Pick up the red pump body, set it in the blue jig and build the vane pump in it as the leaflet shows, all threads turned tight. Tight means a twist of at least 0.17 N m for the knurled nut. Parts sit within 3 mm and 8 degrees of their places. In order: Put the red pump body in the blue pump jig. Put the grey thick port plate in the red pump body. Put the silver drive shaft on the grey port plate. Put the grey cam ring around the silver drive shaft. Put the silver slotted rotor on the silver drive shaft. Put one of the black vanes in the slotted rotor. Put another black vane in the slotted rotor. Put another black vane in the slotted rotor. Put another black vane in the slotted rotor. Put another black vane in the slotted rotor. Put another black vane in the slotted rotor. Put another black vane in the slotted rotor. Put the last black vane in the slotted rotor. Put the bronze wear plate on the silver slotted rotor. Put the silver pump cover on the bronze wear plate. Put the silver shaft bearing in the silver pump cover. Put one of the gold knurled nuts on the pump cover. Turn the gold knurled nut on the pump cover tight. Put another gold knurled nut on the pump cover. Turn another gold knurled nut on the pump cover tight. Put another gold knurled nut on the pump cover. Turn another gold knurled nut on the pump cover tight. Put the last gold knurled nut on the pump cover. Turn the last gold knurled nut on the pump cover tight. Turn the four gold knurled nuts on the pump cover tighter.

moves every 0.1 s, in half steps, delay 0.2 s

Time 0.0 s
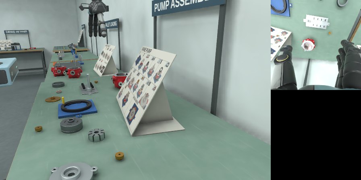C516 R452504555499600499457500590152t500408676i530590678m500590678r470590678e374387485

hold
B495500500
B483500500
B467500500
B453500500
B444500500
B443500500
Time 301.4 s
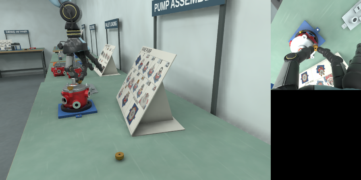C516 R438550479500600500555500583008t500483676i530626655m500514679r470626655e362395469

R499508499500606500500t500501499m500502498e497508545
R499508499501606501500t500502499m500503498e497510548
R500508500501606501500e497510545
R500506500500608500500m500501500
R500504500500608500500m500499502
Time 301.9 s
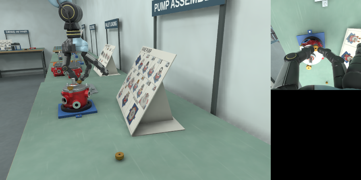C516 R438551478500600500600500509009t500483676i530626655m500516677r470626655e360396478

R501504501500606500500
R503504500500606500500
R501506501500606500500t500499501m500497500
R500506500500606500500m500496500
R500506500500606500500t500499501
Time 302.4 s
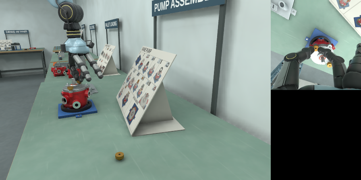C516 R438551478500600500567500426009t500484675i530626655m500516678r470626655e359398488

R501506501500606500500t500500501m500495500
R500506503500606500500
R500506503500606500500t500501501e495528561
R501508501501606499500
R501508501501606499500
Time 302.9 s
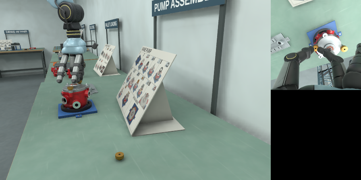C516 R438551478500600500482500402009t500483676i530626655m500515679r470626655e357402500

R501508501501606501500
R503508503501606501500
R503508503500580500500t500501498m500501499e498536555
R501508501500540500500t500501497m500501498
R501508501500512500500t500501496
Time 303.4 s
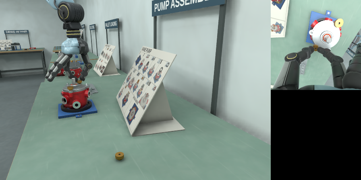C516 R438551478500600500411500455008t500483677i530626655m500515679r470626655e356409514

Rm500499498
R500504500t500501499m500498500
R500502500500490500500t500502501m500496501
R500496500500454500500
R500490500499416499500
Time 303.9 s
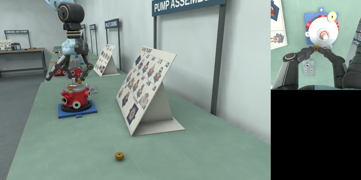C516 R438551478500600500404500471010t500483674i530626655m500516676r470626655e356411518

R501490499499398499500
R503494500500396500500t500499501m500501500
R503498500500396500500
R500500500500396500500m500502500
R500498500499398499500
